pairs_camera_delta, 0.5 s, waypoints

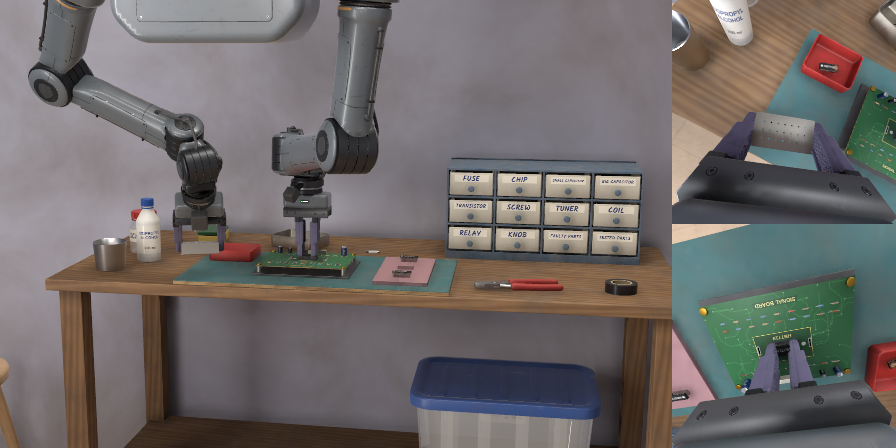R -60 54 2107, 0 98 19, -98 -3 18, 18. L -282 40 2051, -7 73 68, 99 -2 14, 75. Base. Camera 1260, 0 -98 -19

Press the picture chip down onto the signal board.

R: position x=+18 y=-35 z=-11 rotation rx=+2.5 ry=+0.1 rz=-0.7 | L: position x=+57 y=-20 z=+11 rotation rx=+0.8 ry=+2.5 rz=+0.1 grip=-10 | base forward=+0 left=+0 turn_left=+0.0
